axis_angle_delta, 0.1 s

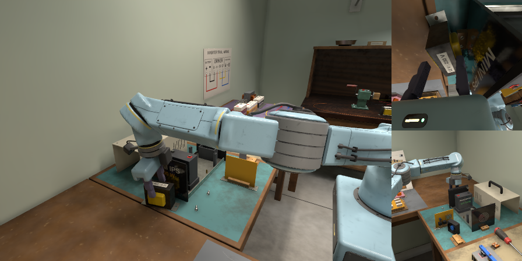R 616 315 873, -9 -13 -99, 24 -97 10, 49. Camera 276 684 1209, 48 -79 -37, -86 -52 -1

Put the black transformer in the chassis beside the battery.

position: 0.0 0.1 -0.2; rotation: 0.87 0.40 0.30 0.1
